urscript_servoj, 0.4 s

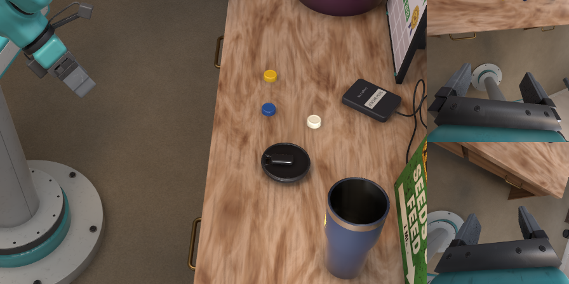R joints -9 16 132 78 -21 53, 469 -205 970, 59 2 -80, 58 -70 41, 74. L joints -9 16 123 -9 26 -169, 529 215 1023, 28 -31 -91, -9 -95 29, 94. Camera 989 -1033 1837, -20 64 -74, 96 28 -2
servoj([-0.1584, 0.2877, 2.3104, 1.3630, -0.3644, 0.9241]) # right
rq_move(55) # right
servoj([-0.1626, 0.2745, 2.1456, -0.1634, 0.4474, -2.9414]) # left
rq_move(0) # left

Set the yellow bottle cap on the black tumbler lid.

servoj([-0.2277, 0.4468, 2.1540, 1.4344, -0.3254, 0.9744]) # right
rq_move(92) # right
